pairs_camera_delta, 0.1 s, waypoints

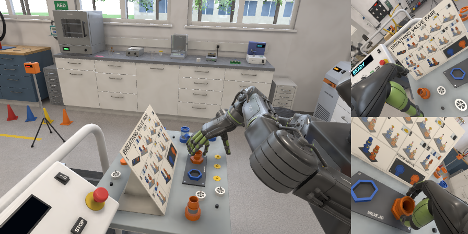R 110 172 1125, -4 92 40, -97 -14 21, 50, tips 15 15 124, 24 80 126, 6 80 125, -10 42 57, -22 42 51. L 121 113 780, -3 91 42, 99 7 -8, 96, tips 15 12 123, 21 -106 124, 4 -106 125, -13 -107 122, -28 -104 102. Base. Camera 692, 3 -90 -43

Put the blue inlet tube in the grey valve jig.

R: position x=+0 y=+0 z=-1 rotation rx=+0.7 ry=+0.6 rz=+0.0 grip=+1 thumb thumb_x=+0 thumb_y=-1 thumb_z=+0 index index_x=+0 index_y=+0 index_z=+0 middle middle_x=+0 middle_y=+0 middle_z=+0 ring ring_x=+0 ring_y=-1 ring_z=+5 little little_x=+1 little_y=-3 little_z=+3 | L: position x=+0 y=+0 z=+0 rotation rx=+0.1 ry=+0.0 rz=+0.0
